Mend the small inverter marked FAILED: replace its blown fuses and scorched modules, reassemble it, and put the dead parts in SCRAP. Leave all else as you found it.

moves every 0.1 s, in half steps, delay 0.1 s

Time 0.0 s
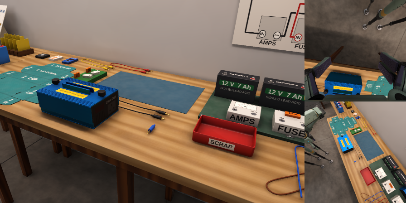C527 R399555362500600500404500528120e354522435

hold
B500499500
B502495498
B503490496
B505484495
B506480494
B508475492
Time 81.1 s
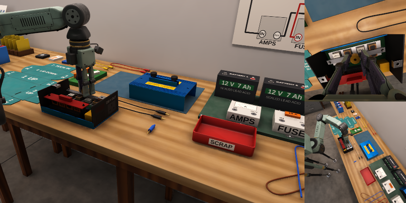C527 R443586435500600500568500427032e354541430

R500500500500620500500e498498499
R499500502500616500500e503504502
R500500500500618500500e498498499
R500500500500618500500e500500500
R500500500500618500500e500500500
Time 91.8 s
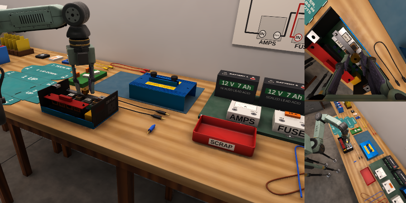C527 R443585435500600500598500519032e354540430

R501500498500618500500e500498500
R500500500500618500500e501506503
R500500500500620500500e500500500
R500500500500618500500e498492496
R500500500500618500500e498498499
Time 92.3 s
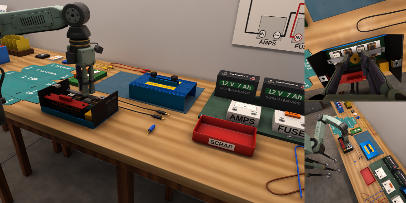C527 R443585435500600500568500426032e354541430

R500500500500616500500e498498499
R500500500500616500500e499504502
R500500500500618500500e500500500
R500500500500620500500e500500500
R500498500500620500500e500500500
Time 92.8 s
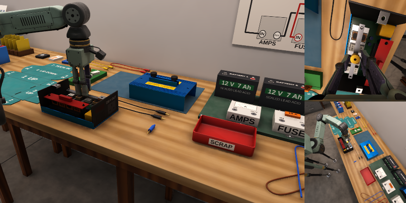C527 R443585435500600500453500412032e354540430

R500500500500618500500e498492496
R500500500500618500500e500500500
R500500500500618500500e499504502
R500500500500618500500e500500500
R500500500500620500500e501506503
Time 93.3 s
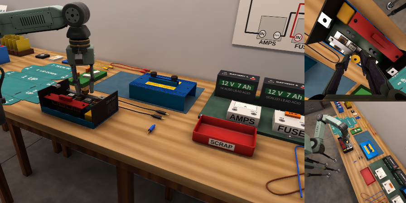C527 R443585435500600500400500504032e354540430

R500500500500618500500e500500500
R500500500500616500500e502502501
R500500500500602500468e499494497
R500500500500520500500e497470486
R500500500500428500500
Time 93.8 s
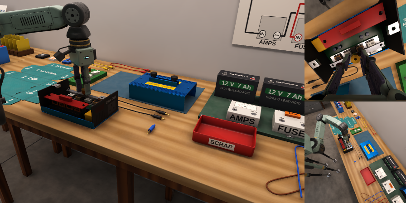C527 R443585435500600500434500575024e354538429

R500498500500388500500
R499498502500380500500e499466483
R500498500500378500500e500486493
R498498499500382500500e499496497
R498498499500382500500e501504503
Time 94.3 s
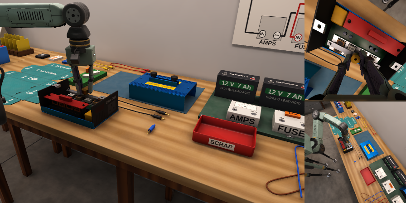C527 R443585435500600500401500486023e353531426

R498498499500382500500e500500500
R498498499500384500500e500492496
R498498499500380500500e500502500
R498498499500380500500e501506503
R499498497500382500500e501496498
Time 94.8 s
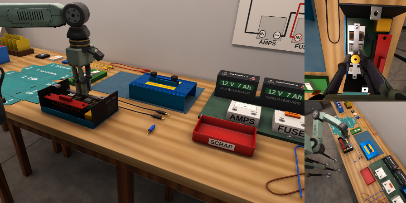C527 R443585435500600500479500402023e353531426

R499498497500380500500e500498500
R499498497498382499500e501498498
R501498498500382500500e500498500
R501498498500380500500e501504503
R501498498498382499500e500508504
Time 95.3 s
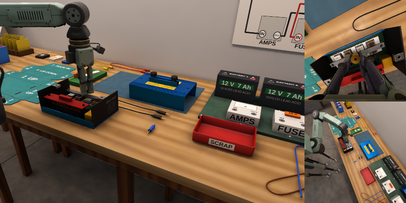C527 R442585435500600500580500439023e353531425

R501498498500382500500e500498500
R501498498500380500500e501496498
R501498498500380500500e499496497
R501498498500382500500e500500500
R502498501500382500500e500508504
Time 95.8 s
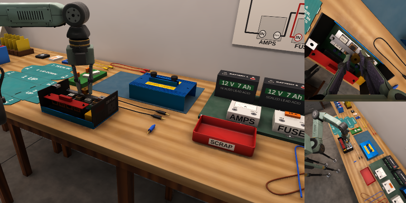C527 R442585435500600500594500535023e353530425

R502498501500380500500e500490496
R502498501501388498500
R502498501500432500500
hold
hold
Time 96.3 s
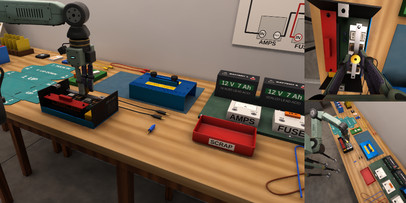C527 R443585435500600500534500594023e353525423

hold
R502498501501550498510
R502498501501600498508e498556529
R502498501500620500500
R500502500500618500500
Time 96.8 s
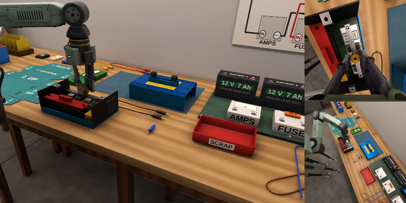C527 R443584435500600500580500560031e353534427

R498502499500620500500e505544519
R498502499500620500500e503526511
R500500500500618500500e502502501
R500500500500618500500e503502502
R500500500500618500500e500500500
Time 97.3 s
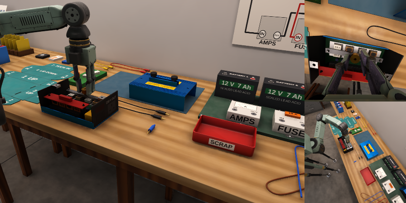C527 R443585435500600500593500463031e354540430

R500500500500618500500e499492497
R500500500500616500500e500498500
R500500500500618500500e498498499
R500502500501620498500e499508502
R500500500501616498500e500502500
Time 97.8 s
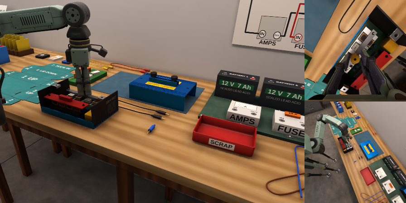C527 R443585435500600500497500400031e354541430

R500500500500620500500e500500500
R500500500500618500500e502502501
R500500500500620500500e499494497
R500500500500620500500e500498500
R500502500500620500500e499504502
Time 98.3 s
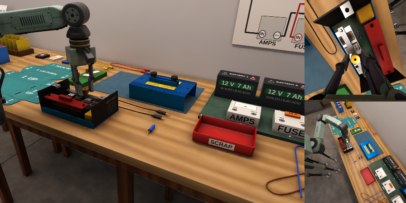C527 R443585435500600500408500461031e354540430

R500502500500618500500e500498500
R500500500500620500500e501504503
R500500500500616500500e500500500
R500500500500620500500e499506502
R500500500500602500469e498492496
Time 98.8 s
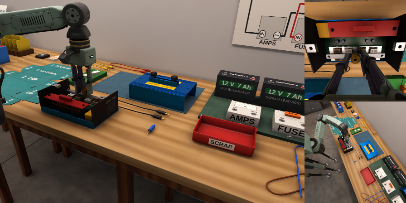C527 R443585435500600500425500566031e354541430

R500500500500518500500
R500500500500430500500e494448475
R500498500500390500500
R500498500500382500500e498470485
R500498500500380500500e499494497
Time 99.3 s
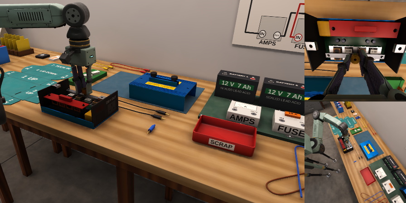C527 R443585435500600500402500520023e353531425

R500498500500382500500e501498498
R500498500500382500500e502502501
R500498500500378500500e501496498
R500496500500380500500e501494498
R500496500500380500500e503502502
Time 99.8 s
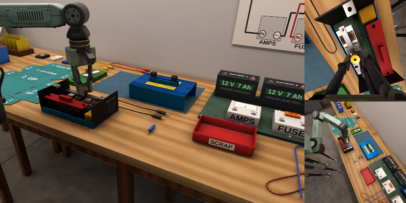C527 R443585435500600500439500421023e353530425

R500496500500380500500e501504503
R500496500500382500500e500498500
R500496500500382500500e501504503
R500496500500380500500e501496498
R500494500500382500500e500490496
